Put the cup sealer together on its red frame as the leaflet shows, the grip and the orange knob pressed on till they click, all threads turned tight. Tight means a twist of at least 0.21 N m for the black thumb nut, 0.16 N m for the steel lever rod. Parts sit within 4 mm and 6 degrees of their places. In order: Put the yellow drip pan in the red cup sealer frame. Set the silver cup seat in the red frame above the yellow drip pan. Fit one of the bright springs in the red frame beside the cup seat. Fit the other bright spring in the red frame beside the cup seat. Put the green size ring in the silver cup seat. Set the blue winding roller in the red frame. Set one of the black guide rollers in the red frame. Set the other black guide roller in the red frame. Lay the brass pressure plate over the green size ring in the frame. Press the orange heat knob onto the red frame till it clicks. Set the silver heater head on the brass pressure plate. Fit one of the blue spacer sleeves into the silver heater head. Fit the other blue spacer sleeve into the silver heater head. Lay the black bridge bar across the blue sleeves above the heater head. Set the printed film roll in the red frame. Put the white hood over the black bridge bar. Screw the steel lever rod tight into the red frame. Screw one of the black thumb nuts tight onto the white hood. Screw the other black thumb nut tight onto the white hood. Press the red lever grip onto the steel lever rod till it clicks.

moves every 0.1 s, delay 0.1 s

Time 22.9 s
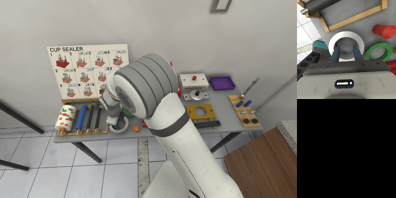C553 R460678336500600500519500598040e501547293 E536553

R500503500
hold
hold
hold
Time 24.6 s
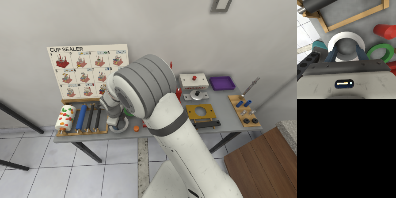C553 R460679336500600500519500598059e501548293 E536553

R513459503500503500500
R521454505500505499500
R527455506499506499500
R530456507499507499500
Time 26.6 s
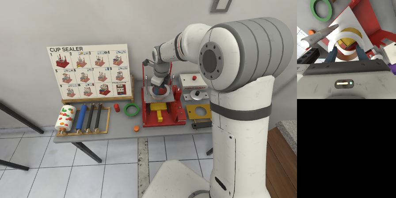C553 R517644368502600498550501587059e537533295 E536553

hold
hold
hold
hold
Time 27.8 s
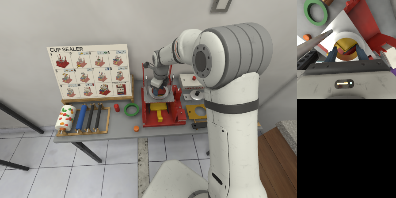C553 R516651372500600500551500586060e536536300 E536553

R500511500
R500510500
R500506500
hold
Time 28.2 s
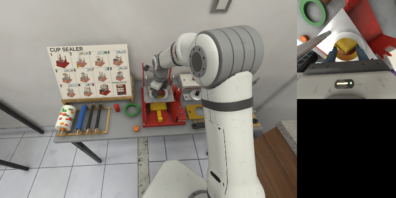C553 R516656372500600500551500586059e536538302 E536553

hold
R500501499500500500490
R500501499500500500490
R500501500500500500490
R500500500500500500490
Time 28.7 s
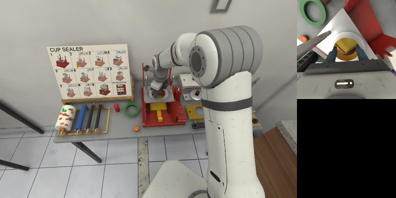C553 R516656372500600500551500586055e535538302 E536553

hold
hold
hold
hold
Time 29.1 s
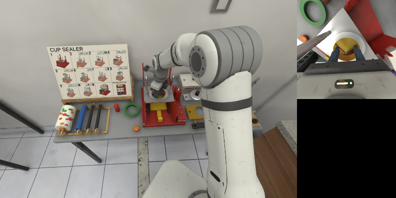C553 R516656372500600500551500586045e535538302 E536553

R500500500
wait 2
R500491500
R501481499
R503466496502497499500
R506455492503494498489
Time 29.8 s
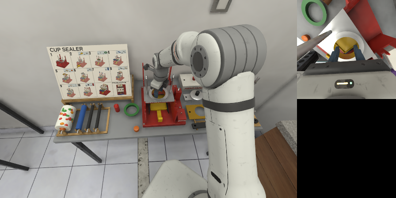C553 R516653372500600500551500586045e536537301 E536553

R510451485505491497500
R514456479505490496500
R516472477504493495500
R520487478502499494500
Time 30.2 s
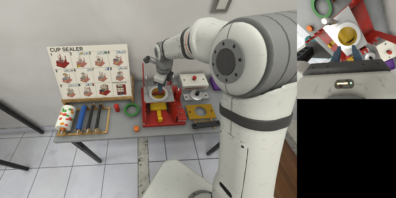C553 R520634367503600506541493591034e540526287 E536553

R531501481499503493500
R543508484497505493500
R553511489496505494500
R557511494496503495500
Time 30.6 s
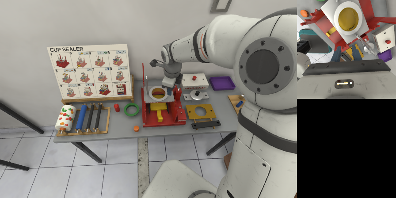C553 R530632359511599507541489591034e543522280 E536553

R559512496495502496500
R558513497494501496500
R557515498494502495500
R557516498495502495500
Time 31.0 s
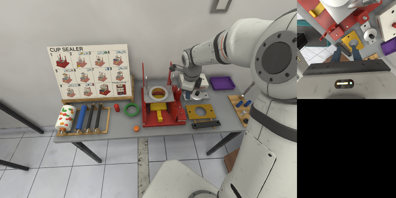C553 R557637356518598499544493589034e551523283 E536553

R557518498495501495500
R557517498495501495500
R557517498495500495500
R557516499496500495500
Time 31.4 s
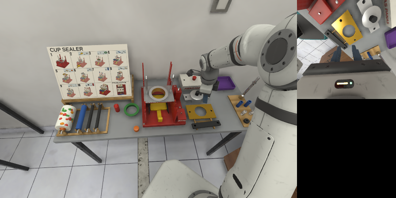C553 R580644356524597491546497589034e559527290 E536553

R557517499496500495500
R557516499496500495500
R557517498497499495500
R557516498498499495500
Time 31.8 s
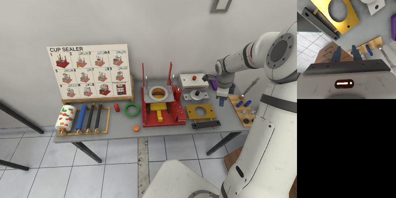C553 R604652355530594485546500589034e569534297 E536553

R557516499498499495500
R557516499497499495500
R556517499498500495500
R552515499498500495500
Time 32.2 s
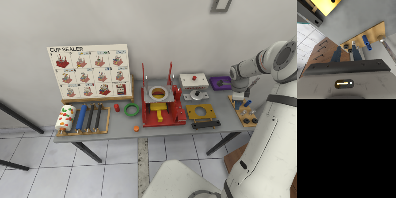C553 R628658355536591482544500590034e581541302 E536553

R540512499
R527507500499499498500
R513503500
hold
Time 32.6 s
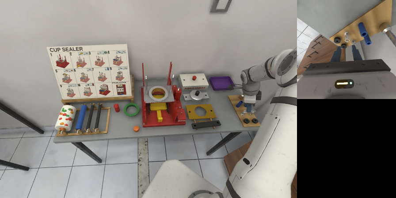C553 R645664354540589480544501590034e589548305 E536553

hold
hold
hold
R498508501
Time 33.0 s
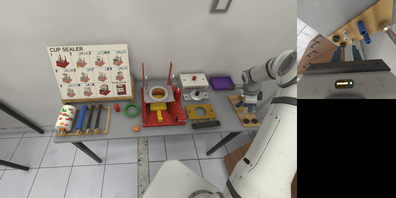C553 R646664354541589480544500590034e590549305 E536553

R497517502
R498526502
R499528501
R500522500
